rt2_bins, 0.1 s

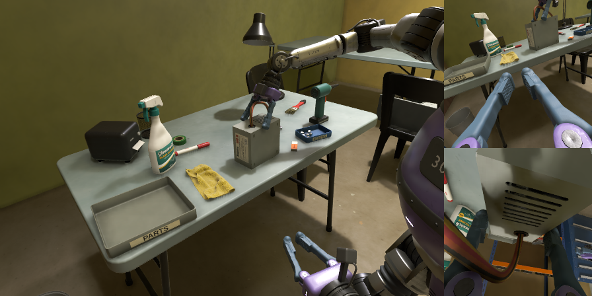R 414 -505 147, 46 33 -82, -58 81 0, 86. L 421 -34 69, 26 -96 3, -96 -26 0, 14. Camera 582 389 548, -5 -88 -48, -99 9 -7

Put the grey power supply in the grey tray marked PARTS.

0 129 129 129 127 127 128 61 128 128 128 128 128 128 220
